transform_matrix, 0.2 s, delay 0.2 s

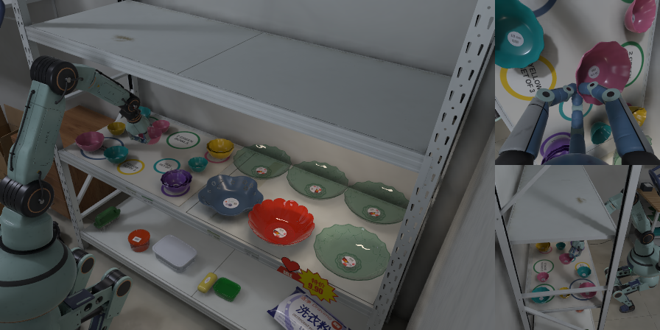R 553 65 110, 37 14 -92, 74 -64 20, 0, tips 0 -6 146, 8 6 147, -6 3 146. Base. Camera -516 -1087 1070, 70 42 -58, 53 -85 4
matrix: 0.561 0.741 0.369 0.553 0.754 -0.642 0.140 0.065 0.341 0.200 -0.919 0.110; gripper: 0.000; thumb: 0.000 -0.006 0.146; index: 0.008 0.006 0.147; middle: -0.006 0.003 0.146
base: 0.000 0.000 0.000

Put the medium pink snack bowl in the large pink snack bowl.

matrix: 0.549 0.753 0.362 0.512 0.763 -0.628 0.151 0.154 0.342 0.193 -0.920 0.110; gripper: 0.008; thumb: 0.000 0.009 0.137; index: -0.011 -0.007 0.133; middle: 0.012 -0.007 0.133
